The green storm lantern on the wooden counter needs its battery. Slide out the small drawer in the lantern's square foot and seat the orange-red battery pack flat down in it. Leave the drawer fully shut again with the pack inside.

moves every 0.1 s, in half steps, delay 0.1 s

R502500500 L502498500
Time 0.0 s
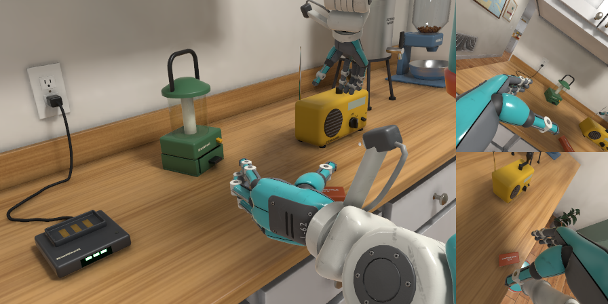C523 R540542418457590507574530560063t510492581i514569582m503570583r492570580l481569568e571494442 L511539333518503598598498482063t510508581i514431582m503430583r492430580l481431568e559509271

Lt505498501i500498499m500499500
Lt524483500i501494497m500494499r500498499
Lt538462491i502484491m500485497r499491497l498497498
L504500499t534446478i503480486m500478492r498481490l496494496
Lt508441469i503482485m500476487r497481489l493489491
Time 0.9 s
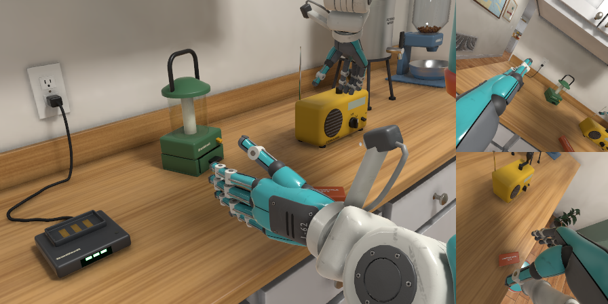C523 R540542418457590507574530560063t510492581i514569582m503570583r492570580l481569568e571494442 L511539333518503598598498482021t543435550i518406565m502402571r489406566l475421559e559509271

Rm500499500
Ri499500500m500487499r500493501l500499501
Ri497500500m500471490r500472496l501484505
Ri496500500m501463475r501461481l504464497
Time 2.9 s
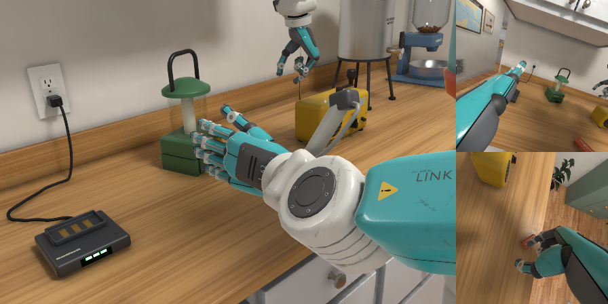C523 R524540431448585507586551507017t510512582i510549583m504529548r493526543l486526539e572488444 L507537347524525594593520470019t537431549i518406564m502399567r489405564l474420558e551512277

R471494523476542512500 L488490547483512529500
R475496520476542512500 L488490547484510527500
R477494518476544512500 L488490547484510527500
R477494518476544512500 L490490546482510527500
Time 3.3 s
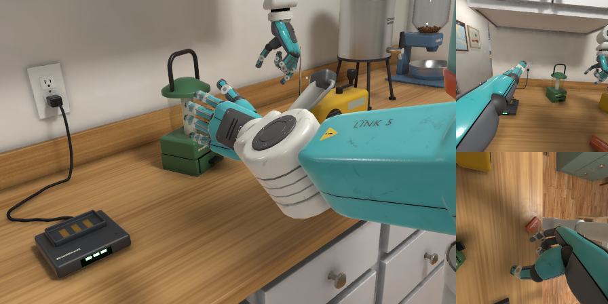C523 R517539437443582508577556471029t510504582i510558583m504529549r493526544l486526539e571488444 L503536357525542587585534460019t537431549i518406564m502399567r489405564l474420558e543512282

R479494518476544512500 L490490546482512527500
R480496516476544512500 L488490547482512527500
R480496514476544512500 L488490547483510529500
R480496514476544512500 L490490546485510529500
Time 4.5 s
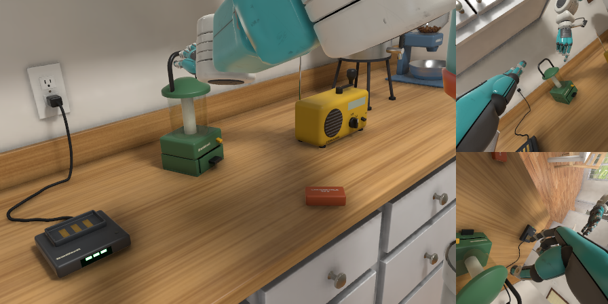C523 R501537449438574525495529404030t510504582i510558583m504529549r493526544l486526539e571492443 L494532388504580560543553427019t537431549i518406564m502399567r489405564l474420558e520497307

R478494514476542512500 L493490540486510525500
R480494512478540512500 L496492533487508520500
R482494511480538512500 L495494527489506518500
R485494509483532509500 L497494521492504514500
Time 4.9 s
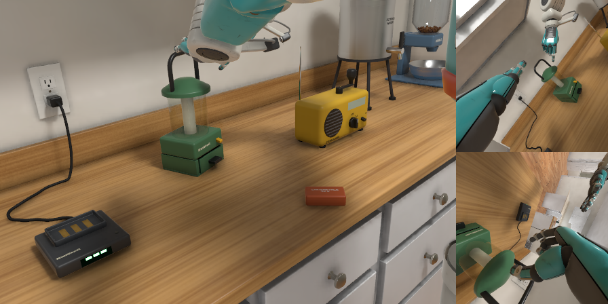C523 R496536453441574531464510407030t510504582i510558583m504529549r493526544l486526539e570494442 L491530397493586551528550418019t537431549i518406564m502399567r489405564l474420558e518491318

R490494504489522506500 L500494514495504509500
R498496500494512503500 L501496506497502507500
L502498500
hold
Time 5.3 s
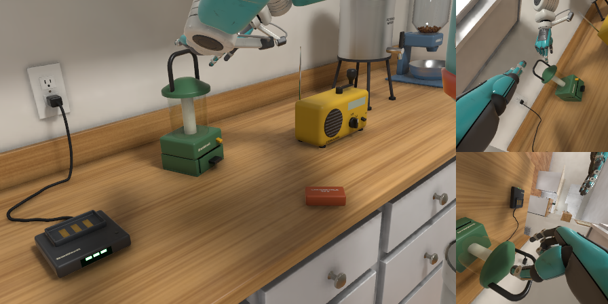C523 R493535455443574535448500415030t510504582i510558583m504529549r493526544l486526539e569495442 L490530401488587547522549416019t537431549i518406564m502399567r489405564l474420558e518489323

hold
hold
hold
R505496495 L506498497
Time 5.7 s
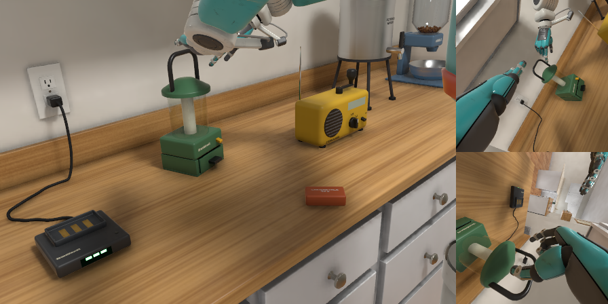C523 R493535455443574535448500415030t510504582i510558583m504529549r493526544l486526539e569495442 L490530401487587547522549415019t537431549i518406564m502399567r489405564l474420558e518489324

R507496493 L509496494
R507496493
hold
hold
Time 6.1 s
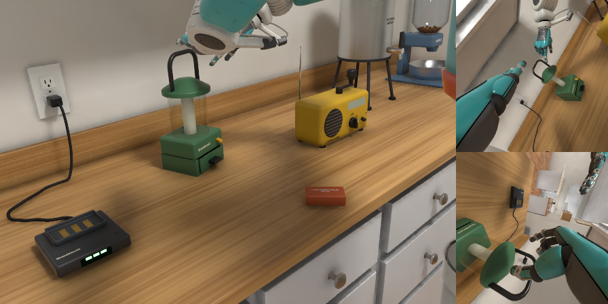C523 R493535454443574535448500415030t510504582i510558583m504529549r493526544l486526539e570495442 L491530401487587547522548415019t537431549i518406564m502399567r489405564l474420558e518488323

R506498497
hold
hold
R505502495 L503496495
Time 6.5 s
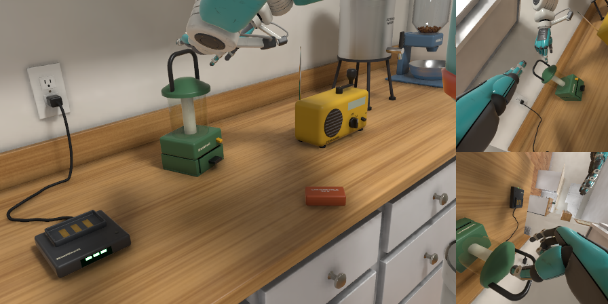C523 R493535454443574535448500415030t510504582i510558583m504529549r493526544l486526539e570495442 L491530401487587547522548415019t537431549i518406564m502399567r489405564l474420558e518488323

R505506495e494512499 Le499504504
R504510497e494516499 Le498504502
R504514497e494520499 Le496504503
R504518497e494524499 Le496504503
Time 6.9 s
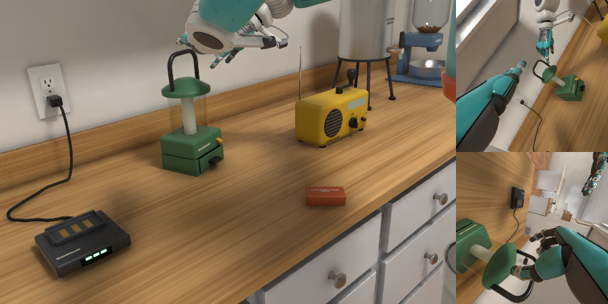C523 R493537454443574535448500415030t510504582i510558583m504529549r493526544l486526539e570496442 L491529400487587547522549415019t537431549i518406564m502399567r489405564l474420558e518488323

R506524497e496528499 Le496504503
R506526497e496530499 Le496504503
R503530495e494534499 Le498504502
R503532495e494538499 L504496497e498506502
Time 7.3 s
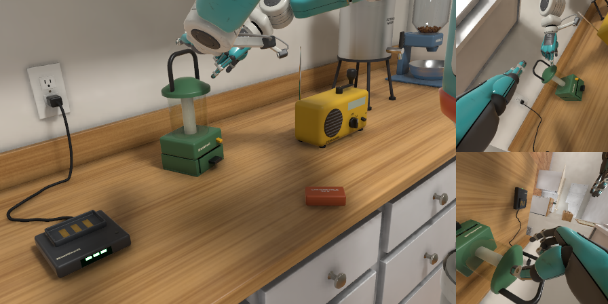C523 R493542455443574535448500415030t510504582i510558583m504529549r493526544l486526539e570501442 L491529400488587547522548415019t537431549i518406564m502399567r489405564l474420558e517488322

R505536495e496542499 Le498506502
R506538497e496544499 Le500508502
R504542497e494546499 Le500510502
R504542497e494546499 Le502512502
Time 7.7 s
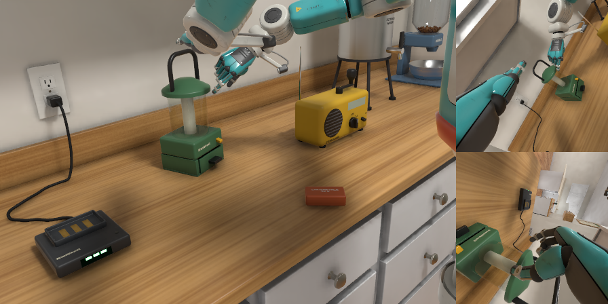C523 R493550454443574535448500415030t510504582i510558583m504529549r493526544l486526539e570508442 L491529401487587547522548415019t537431549i518406564m502399567r489405564l474420558e517489322

R503542495e496546499 Le502512502
R505544495e496546499 Le505514503
R506544497e496548499 Le505516503
R506544497e494548499 Le505516503
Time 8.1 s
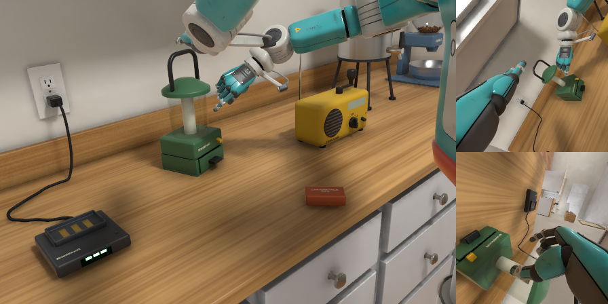C523 R493560454443574535448500415030t510504582i510558583m504529549r493526544l486526539e569517443 L491529401487587547522548415019t537431549i518406564m502399567r489405564l474420558e517490322

R504544497e493546497 Le505516503
R503542495e493546497 Le505518503
R503540495e494544499 Le507520503
R504538497e496544501 Le507522505
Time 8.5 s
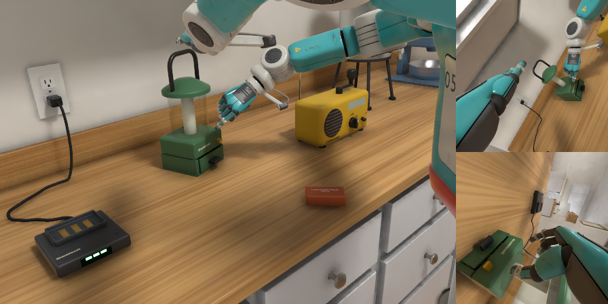C523 R493569454443574535448500415030t510504582i510558583m504529549r493526544l486526539e569526443 L491529401487587547522548415019t537431549i518406564m502399567r489405564l474420558e519493321

R504536497e496542501 Le507522505
R504532497e496540501 Le507522505
R506530497e498536500 Le507522505
R506526497e496532501 L503500495e505522505
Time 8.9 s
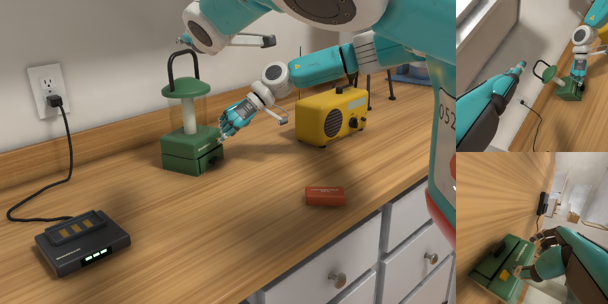C523 R493578454443574535448500415030t510504582i510558583m504529549r493526544l486526539e569534443 L491529401487587547522548415019t537431549i518406564m502399567r489405564l474420558e521496321

R504522497e496528499 Le503520506
R503520495e496526499 Le501516506
R503516495e494520499 L502500498
R504512497e494514499
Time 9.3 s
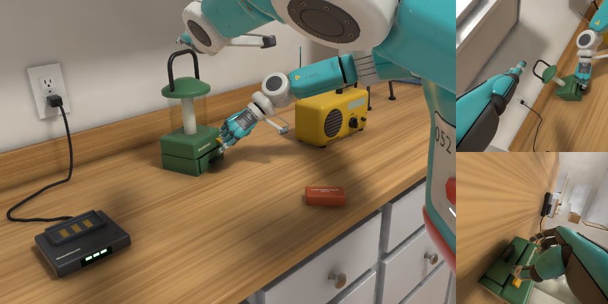C523 R493583454443574535448500415030t510504582i510558583m504529549r493526544l486526539e569539443 L491529400487587547522548415019t537431549i518406564m502399567r489405564l474420558e522499321

R504506497e496512499
R506502497
hold
hold
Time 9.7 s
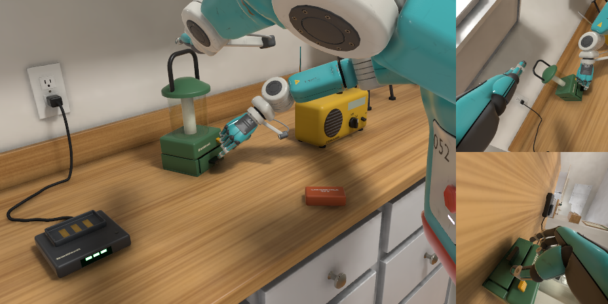C523 R493585454443574535448500415030t510504582i510558583m504529549r493526544l486526539e569541444 L491529401487587547522548415019t537431549i518406564m502399567r489405564l474420558e522500321

hold
R498504500 L496506503500498500500
R492510503500498502500 L490510510500496500500
R485518507 L480514516500492500500
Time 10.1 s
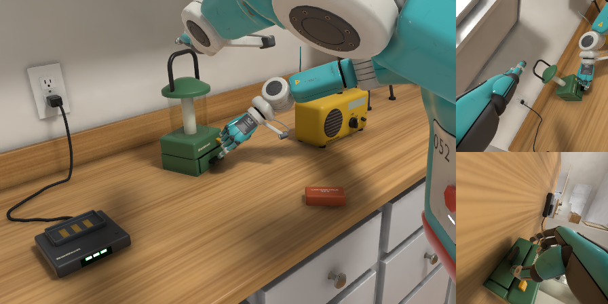C523 R493585455443574535448500415030t510504582i510558583m504529549r493526544l486526539e569541443 L490530401487587547523548416019t537431549i518406564m502399567r489405564l474420558e522501322

R479522510500498500500 L475518520500490500500
R477520508502498500500 L473520523500490500500
R481516505502498500500 L473520521500490500500e493538540
R490508502500498500500 L478516516500492500500e494538534
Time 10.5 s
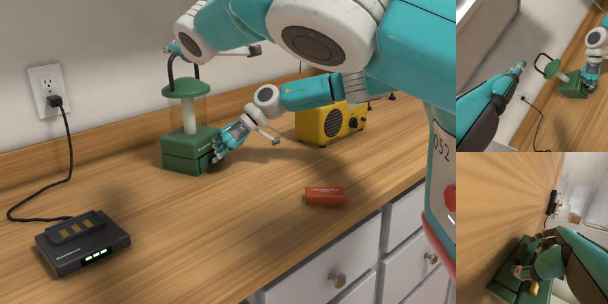C523 R488590457442574534449500414030t510504582i510558583m504529549r493526544l486526539e562548440 L484533406485588546528548417019t537431549i518406564m502399567r489405564l474420558e521505329

R496502499 L486512511500492502500e497530529
L495506505
R504498497
hold
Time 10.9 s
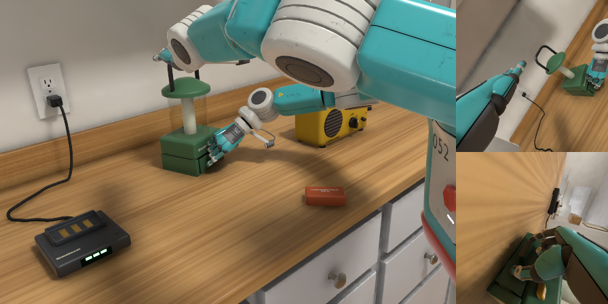C523 R486591458442574533450500413030t510504582i510558583m504529549r493526544l486526539e558549438 L480536409482588545532548419019t537431549i518406564m502399567r489405564l474420558e521510334

Rt500506500i500494500
Rt500512500i500488500
Rt500512500i500488500
Rt500511500i500488500
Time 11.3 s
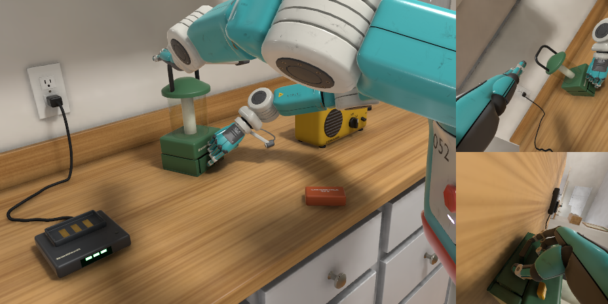C523 R486591458442574533450500413022t510508582i510552583m504529549r493526544l486526539e558549438 L480536409482588545532548419019t537431549i518406564m502399567r489405564l474420558e521510334

Rt500503499i500495499
Rt501514496i502484495m500500498r500500498l500500499
Rt502524491i504475489l500500498
Rt502527489i504473488m500500498
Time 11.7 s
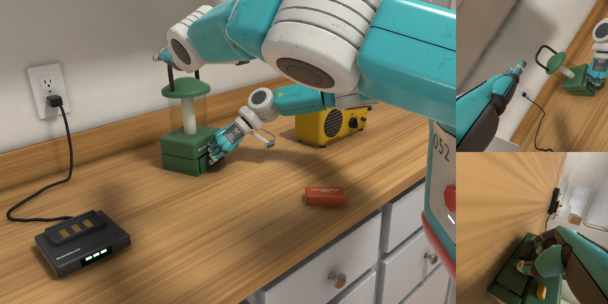C523 R486591458442574533450500413016t510513582i510548583m504529549r493526543l486526539e558549438 L480536409482588545532548419019t537431549i518406564m502399567r489405564l474420558e521510334

Rt503529488i505472487m500500498r500500498
R507496491m500500498l500500498
R507498483500498500500t503528489m500500498r500500498
R507498470500496500500m500500498r500500498
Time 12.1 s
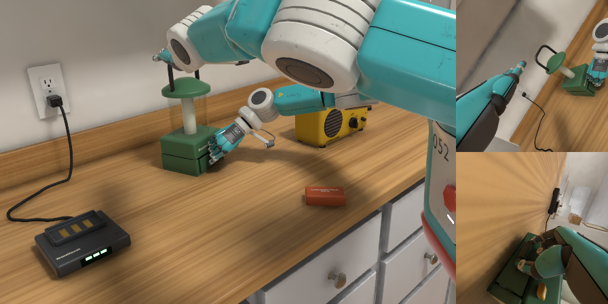C523 R486591458442574533450500413015t510513582i510547583m504529546r493526541l486526537e559549438 L480536409482588545532548419019t537431549i518406564m502399567r489405564l474420558e521510334

R507496460500496500500
R509496446502494500500i505473488m500500498r500500498l500501498
R509498436500492500500
R510498429500490500500
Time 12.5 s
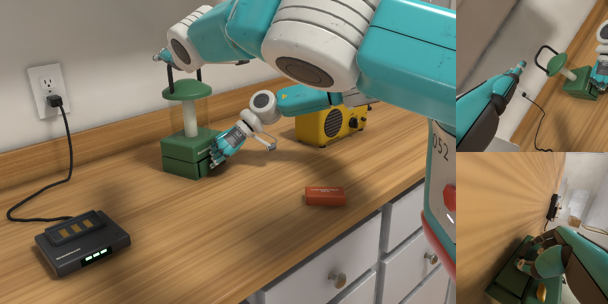C523 R487591451441574532453500412015t511513582i509547583m504529544r493526539l486526535e562548440 L480536409482588545532548419019t537431549i518406564m502399567r489405564l474420558e521510333

R510498429500490500500
R510498429500490502500t501529488m500501499r500501499l500501499
R510498429500490502500
R508498428500488500500
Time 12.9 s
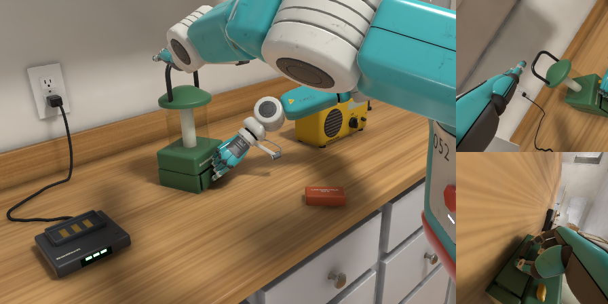C523 R488591437439574528459500409015t511513582i510547583m504529542r494526538l486527534e565546442 L480536409482588545532548419019t537431549i518406564m502399567r489405564l474420558e521510334

R508498428500488500500
R508498430500490500500
R509498434500492500500
R508498442500492500500
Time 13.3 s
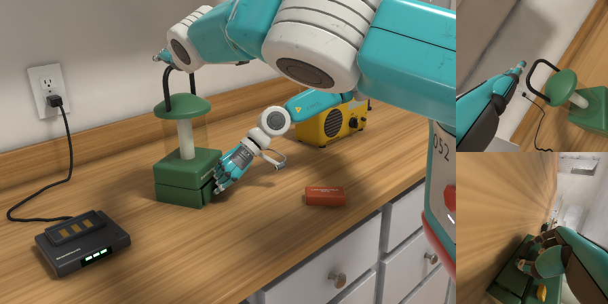C523 R490591422437574523466500406015t510513582i510547583m504530542r494527537l485528533e565545442 L480536409482588545532548419019t537431549i518406564m502399567r489405564l474420558e521510334

R508498452500494500500
R506498464500496500500
R504498477
R504498487500498500500
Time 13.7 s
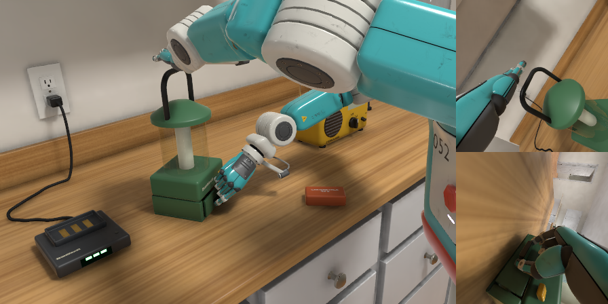C523 R490591413436574521470500405015t510513582i510547583m504530542r494527537l485528533e564546441 L480536409482588545532548419019t537431549i518406564m502399567r489405564l474420558e521510334

hold
hold
hold
L504504497500502500500
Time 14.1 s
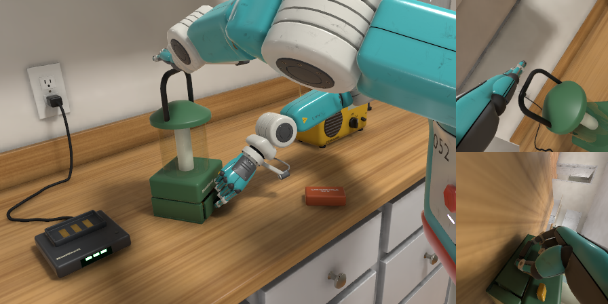C523 R491591412436574520470500404015t510513582i510547583m504530542r494527537l485528533e563546441 L480536409482588545532548419019t537431549i518406564m502399567r489405564l474420558e521510334

L504512499502506500500
L504522501502508500500
L504528501500508500500
L504530499e493538507
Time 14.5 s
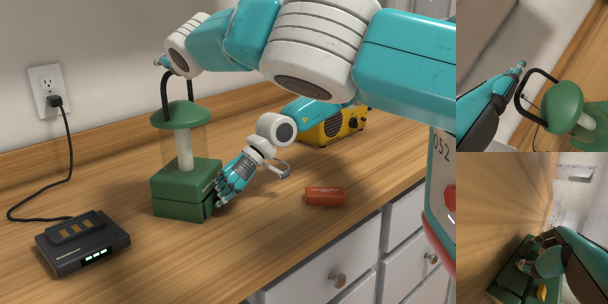C523 R491591412436574520470500404015t510514582i510547583m504530542r494527537l485528533e563546441 L480539410484587546529549418019t537431549i518406564m502399567r489405564l474420558e520513334

L504526499500502500500e495534507
L506520497e497524505
R503498495 L506514499m501502503r499499500e499520504
R505498495 L504512501r499499500e499516508
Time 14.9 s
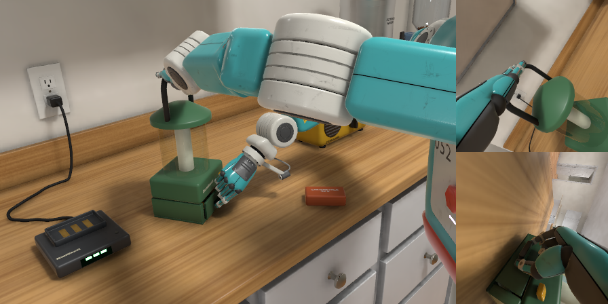C523 R491591412436574520470501404015t510514582i510547583m504530542r494527537l485528533e563547441 L480543410484587547527550418022t537431549i518401558m502397565r489404563l474420558e518518334

R511498494 L502512502i499506508e502508510
R521498490 Lm501503504l500499498
R533498488 Li499507509m501504505r500504506
R540500485t501528489i505472487r500501500 Lm501503504
